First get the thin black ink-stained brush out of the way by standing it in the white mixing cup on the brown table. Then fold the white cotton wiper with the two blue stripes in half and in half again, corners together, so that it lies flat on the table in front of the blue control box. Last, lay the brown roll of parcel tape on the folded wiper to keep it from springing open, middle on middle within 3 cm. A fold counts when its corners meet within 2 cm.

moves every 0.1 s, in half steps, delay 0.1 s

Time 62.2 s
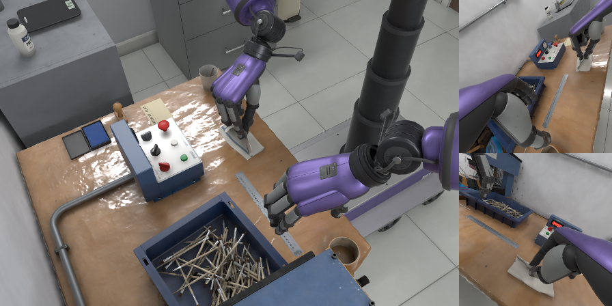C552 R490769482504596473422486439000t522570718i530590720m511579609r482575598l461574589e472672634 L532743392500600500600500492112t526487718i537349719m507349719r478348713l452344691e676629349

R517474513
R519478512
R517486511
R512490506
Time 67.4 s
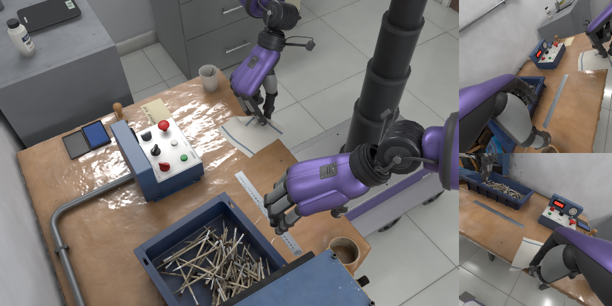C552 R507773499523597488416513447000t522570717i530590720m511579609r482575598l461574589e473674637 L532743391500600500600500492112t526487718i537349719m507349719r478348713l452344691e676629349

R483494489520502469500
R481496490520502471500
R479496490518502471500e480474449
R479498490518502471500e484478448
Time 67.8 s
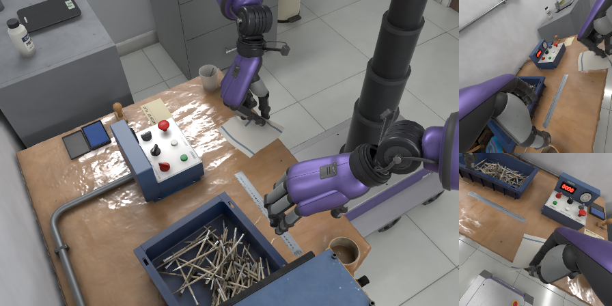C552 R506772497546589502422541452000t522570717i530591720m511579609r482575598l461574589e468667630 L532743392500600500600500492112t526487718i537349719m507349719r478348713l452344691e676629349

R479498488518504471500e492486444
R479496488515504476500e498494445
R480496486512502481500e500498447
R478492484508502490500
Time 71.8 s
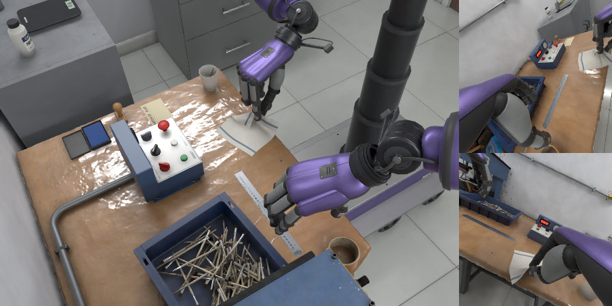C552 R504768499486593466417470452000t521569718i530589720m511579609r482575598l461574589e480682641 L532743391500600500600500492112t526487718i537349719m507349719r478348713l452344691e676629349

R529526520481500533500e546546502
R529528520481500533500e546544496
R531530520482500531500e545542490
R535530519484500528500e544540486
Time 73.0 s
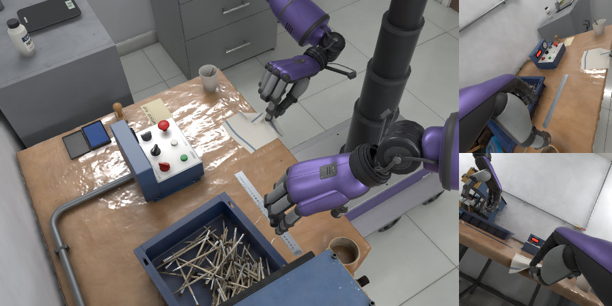C552 R514777505451569446439429465000t524567717i529595719m511577622r483570608l463568598e501701640 L532743391500600500600500492112t526487718i537349719m507349719r478348713l452344691e676629349

Rt501494501i498507500m500500504r500500504l501500503
R502502502t500492500i499508500m500500503r500500502l501500502
R504502501t499496500
R505502503t499495500i499505500
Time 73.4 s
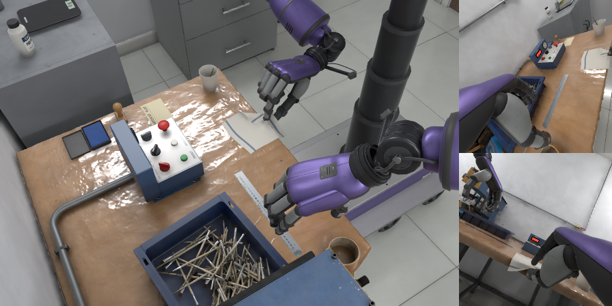C552 R515778505452569446439429465005t527559717i527604719m511577629r483570615l463568603e501702640 L532743391500600500600500492112t526487718i537349719m507349719r478348713l452344691e676629349

R505500503l500500501
R510500506t500498500
R514498509
R523494513
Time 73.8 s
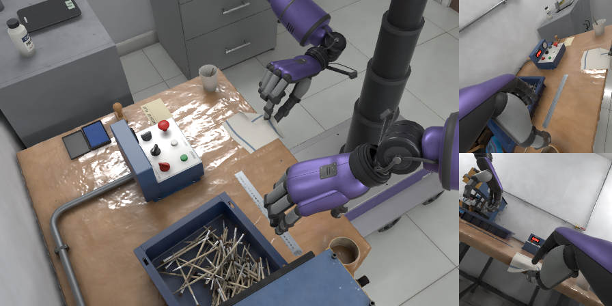C552 R516778506452569446439429465011t526556717i527608719m511577630r483570616l463568604e502702640 L532743391500600500600500492112t526487718i537349719m507349719r478348713l452344691e676629349

R528486516e498498500
R524464515e490492502
R514444507502500498500e481486506
R499440494507502494500e470478505
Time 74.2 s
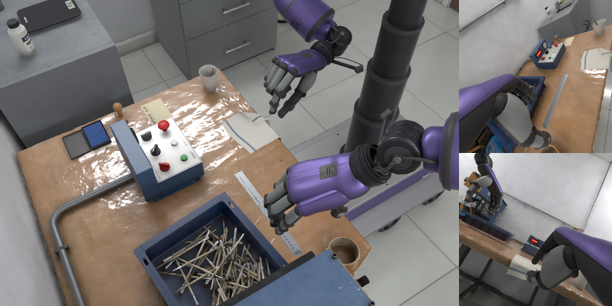C552 R521773509452569446439429465011t526556717i527608719m511577630r483570616l463568604e503702642 L532743392500600500600500492112t526487718i537349719m507349719r478348713l452344691e676629349

R482446484512502489500e463472498
R465458473517502484500e455466490
R458474466521504477500e451464482
R454480461523504476500e451464472
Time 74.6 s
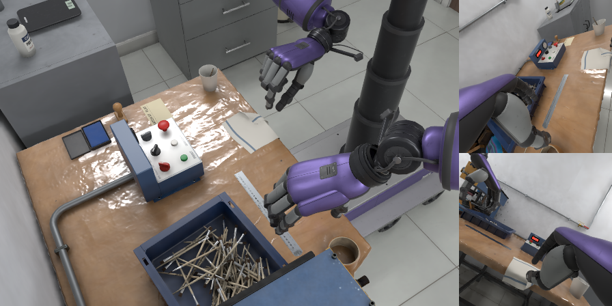C552 R516764505459580456431441458011t526556717i527608719m511577630r483570616l463568604e497698643 L532743392500600500600500492112t526487718i537349719m507349719r478348713l452344691e676629349

R454482461525502476500i500501500m499499500e451464466
R455482463525502476500e452462461
R453482463523504476500e455462455
R452484461523504476500i500501500m499500500e456460450
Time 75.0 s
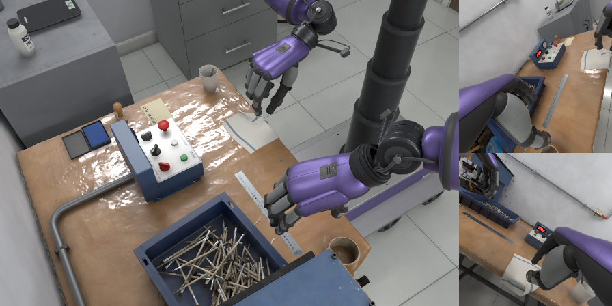C552 R507762498475593474420465451010t526556717i527607719m511577630r483570616l463568604e488691636 L532743392500600500600500492112t526487718i537349719m507349719r478348713l452344691e676629349

R453486463525504476500e459460446
R455486463524504478500i501501501e463462443
R460486466522502479500m499499500
R470490476517502484500
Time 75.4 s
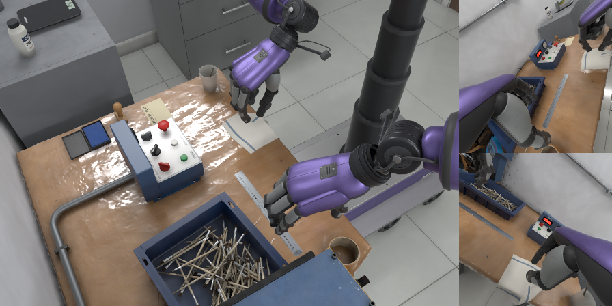C552 R498761491493600494414491450011t526556717i528608719m510577631r483570616l463568604e480683625 L532743391500600500600500492112t526487718i537349719m507349719r478348713l452344691e676629349

R482492486508502492500
R493496495502500500500i500501500m499500499
R500498502498500502500i501501500
Rm498500499
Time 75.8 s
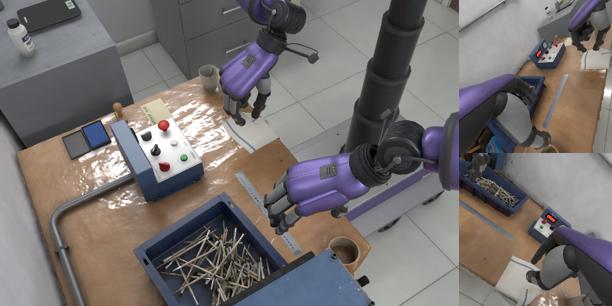C552 R494759489501600501414501450010t526556717i529608720m509576630r483570616l463568604e476680618 L532743392500600500600500492112t526487718i537349719m507349719r478348713l452344691e676629349

Ri501501500
Ri501501500
R502500502i501502500
R500508500i501502500
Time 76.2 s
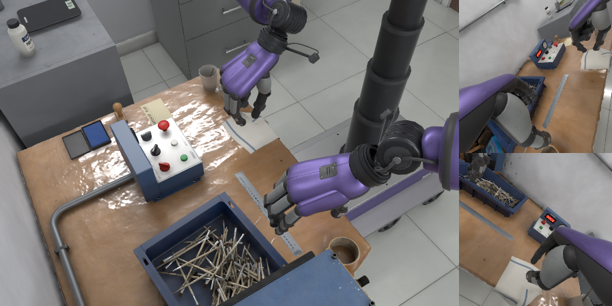C552 R494759489500600500413500450010t526556717i531607719m508577630r483570616l463568604e477680619 L532743391500600500600500492112t526487718i537349719m507349719r478348713l452344691e676629349

R499522494m499500500
R497540488i501501500e506506488
R495556485m499500500e509510486
R495558489m499499500e512512489
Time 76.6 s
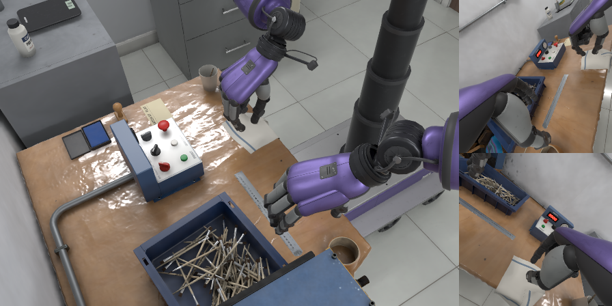C552 R493766487500600501413500450011t526556717i533608719m507577630r483570616l463568604e478681618 L532743391500600500600500492112t526487718i537349719m507349719r478348713l452344691e676629349

R499548496
R500530500i501501500m499500500
R500518502m498500499
R502508502
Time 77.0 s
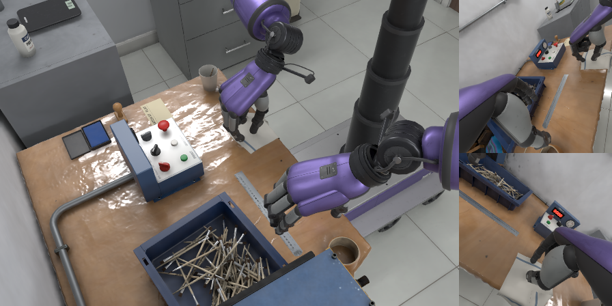C552 R493775485500600501413501450010t526556717i534608719m506577631r483570616l463568604e480684617 L532743392500600500600500492112t526487718i537349719m507349719r478348713l452344691e676629349

Ri499501500m500500499
Rt501507499i497498499m502499498r500500499l501500499
Rt502518495i498486495m503499494r500501495l501501496
Rt503529491i501475491r500500495l501501495
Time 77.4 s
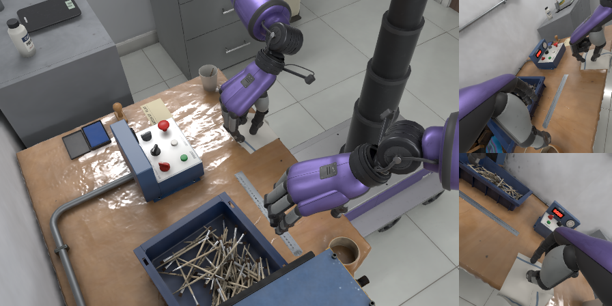C552 R493776485500600500413500450006t527559717i533606718m507576629r483570615l463568604e481684617 L532743392500600500600500492112t526487718i537349719m507349719r478348713l452344691e676629349

Rt502524491i501478492m502500494r500500495l501501496
Rt498483504i496515505m500500504r500500504l500500503
Rt498482505m501500504r500500504l500499503
R505498503l500500503
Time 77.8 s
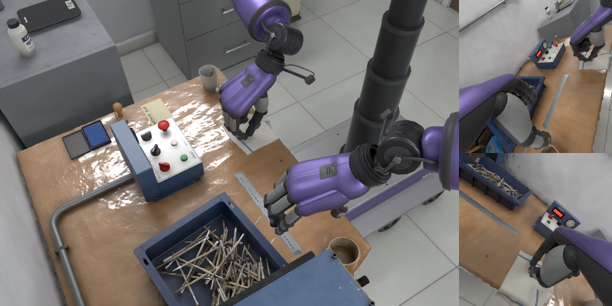C552 R493776485500600500413500450000t527567715i531600717m509576626r483570613l463569602e481685617 L532743392500600500600500492112t526487718i537349719m507349719r478348713l452344691e676629349

R510500506500506500500t500493502m501501503r500500502l500500502
R517502511500516500500t500496501i498504501
R528502514500524500500t500496501i497503501
R535502519500528502500t500496501i496502501m501500500e528528471
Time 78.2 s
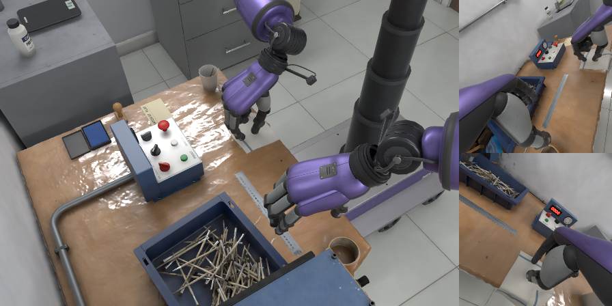C552 R495776487500600499410500457010t526556718i529609719m510576630r483570616l462569604e483686617 L532743392500600500600500492112t526487718i537349719m507349719r478348713l452344691e676629349

R535504521502528502500t500498500
R530504516504526501500t500501500
R523504511504518499500i498499500
R514504509504510499500
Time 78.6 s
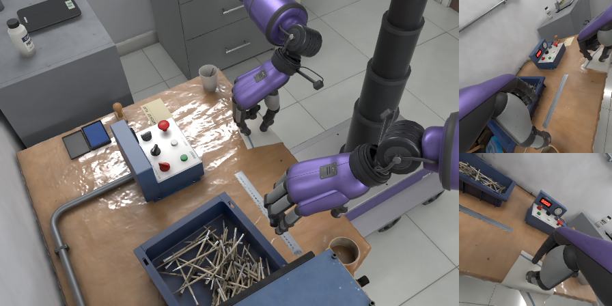C552 R501775490500600498403499476013t526555718i526611720m511576630r483570616l462569604e489693613 L532743392500600500600500492112t526487718i537349719m507349719r478348713l452344691e676629349

Ri498498499
hold
Ri499498499
Ri498498499
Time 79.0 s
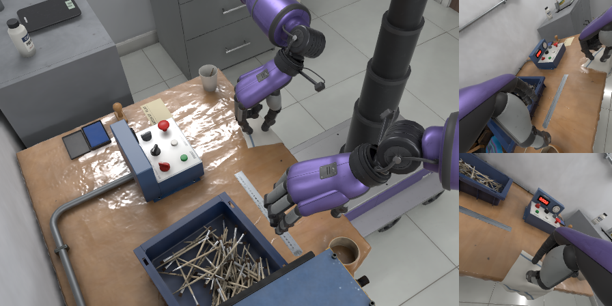C552 R502776491500600499402499479011t526556718i527609720m511576630r483570616l462569604e491694612 L532743392500600500600500492112t526487718i537349719m507349719r478348713l452344691e676629349

hold
hold
hold
Rt500499500
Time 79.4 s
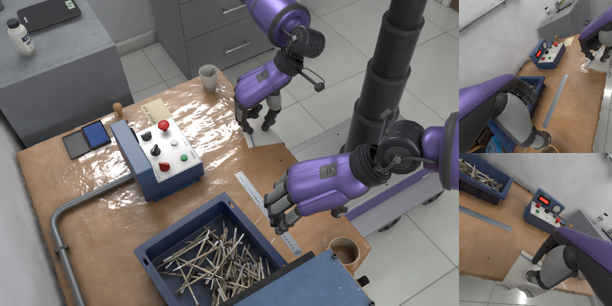C552 R502776491500600500402500479010t526556718i527608719m511576630r483570616l462569604e491694612 L532743392500600500600500492112t526487718i537349719m507349719r478348713l452344691e676629349

hold
Ri498499500
hold
Rt500499500
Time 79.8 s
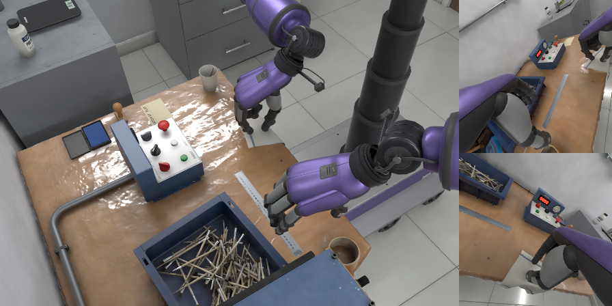C552 R502776491500600500402500479010t526556718i527608719m511576630r483570616l462569604e491694612 L532743392500600500600500492112t526487718i537349719m507349719r478348713l452344691e676629349

Ri498500499
hold
hold
Rt500498500
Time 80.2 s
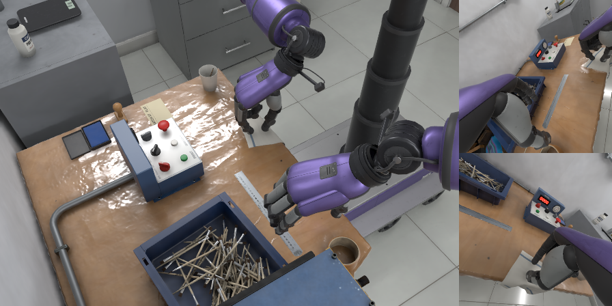C552 R502776491500600500402500479010t526556717i527607719m511577630r483570616l462569604e491694612 L532743392500600500600500492112t526487718i537349719m507349719r478348713l452344691e676629349

Ri499502501
R502502502
hold
hold
